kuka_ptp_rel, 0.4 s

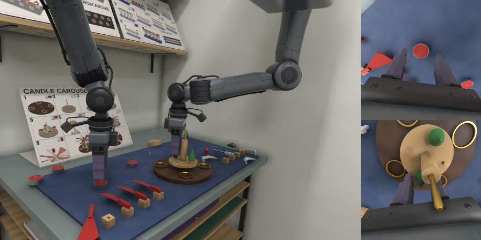R joints -4 -3 -43 83 32 -81 -19, 312 5 931, 0 0 -100, -51 86 0, 33. L joints 56 44 -111 86 -43 -21 -4, 362 283 914, 0 0 -100, 75 -66 0, 55. Torso joints 716. Base. Camera -207 644 1203, 61 -77 -19, -77 -63 7

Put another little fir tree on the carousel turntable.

R: PTP_REL {A1 3.98, A2 6.51, A3 -6.38, A4 12.59, A5 2.75, A6 -13.04, A7 1.15}
R: GRIP(41.6)
